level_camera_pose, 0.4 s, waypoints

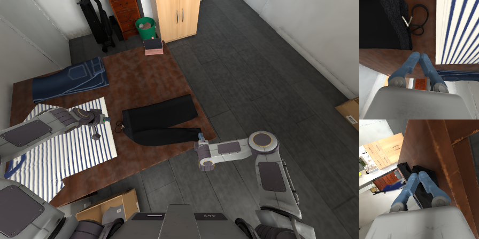R 122 679 163, 0 53 85, 0 85 -53, 0. L -387 589 231, 2 94 34, -100 0 7, 0. Base. Head 0 69. Camera 1325, 0 93 36, 100 0 0
R531670291500553585500585447000 L403647308502594534400500507000 B500500500 E500500

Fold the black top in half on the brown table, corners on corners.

R531670287
